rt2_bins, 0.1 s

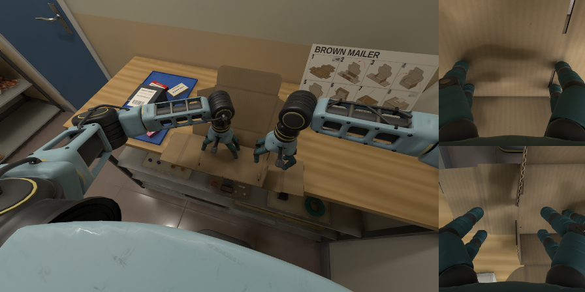R 417 -71 939, 0 0 -100, -1 100 0, 75, tips 19 -45 131, 19 46 131, -19 47 131, -19 -46 131. L 447 113 874, 1 0 -100, -1 100 0, 112, tips 19 66 131, 19 -66 131, -19 -66 131, -19 66 131. Base. Head 17 57. Camera 116 19 1425, 52 16 -84, 29 -96 0

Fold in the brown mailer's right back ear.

0 128 129 124 128 128 128 106 128 129 125 128 126 125 128 127 126 128 130 125 128 128 128 128 128 128 26 128 128 128 128 128 128 128 128 128 128 128 128 128 128 128 128 128
